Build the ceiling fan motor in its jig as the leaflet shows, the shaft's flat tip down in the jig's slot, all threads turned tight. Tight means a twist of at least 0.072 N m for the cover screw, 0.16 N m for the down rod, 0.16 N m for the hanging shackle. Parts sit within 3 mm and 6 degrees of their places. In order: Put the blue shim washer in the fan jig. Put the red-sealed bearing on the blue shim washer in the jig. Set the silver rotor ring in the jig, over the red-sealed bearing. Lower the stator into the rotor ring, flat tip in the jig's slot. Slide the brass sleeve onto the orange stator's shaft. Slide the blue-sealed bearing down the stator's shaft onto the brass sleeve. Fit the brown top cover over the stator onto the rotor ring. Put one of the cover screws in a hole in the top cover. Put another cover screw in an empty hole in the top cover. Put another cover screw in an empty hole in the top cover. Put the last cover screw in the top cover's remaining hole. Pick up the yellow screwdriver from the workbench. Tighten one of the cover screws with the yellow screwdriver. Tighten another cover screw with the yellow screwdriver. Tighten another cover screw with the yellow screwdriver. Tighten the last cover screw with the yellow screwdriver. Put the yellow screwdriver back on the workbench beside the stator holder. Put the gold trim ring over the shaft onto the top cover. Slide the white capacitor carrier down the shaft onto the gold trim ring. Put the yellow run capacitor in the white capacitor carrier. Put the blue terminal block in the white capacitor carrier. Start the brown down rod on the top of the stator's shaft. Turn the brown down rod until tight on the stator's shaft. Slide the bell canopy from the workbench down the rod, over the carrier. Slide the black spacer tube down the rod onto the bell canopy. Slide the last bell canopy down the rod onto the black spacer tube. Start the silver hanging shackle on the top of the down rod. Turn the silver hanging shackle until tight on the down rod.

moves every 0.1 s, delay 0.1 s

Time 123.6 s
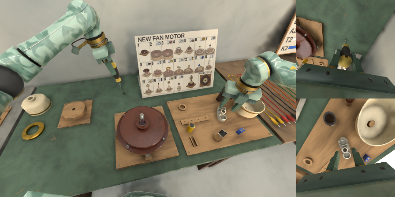C551 R586612328500600500592500462039e624545268 L458586362517599504478500598032e406552304 E506550

hold
hold
hold
L500505500500500501490
L500504500
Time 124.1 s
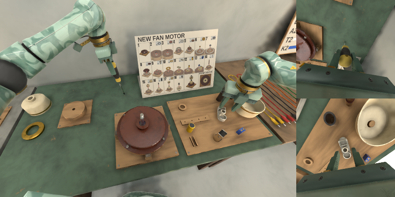C551 R586612328500600500592500462039e624545268 L458586362511599503478500598031e409550306 E506550

hold
hold
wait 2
L500490498500491501500
L501477495499480502500
L505471483499466503500
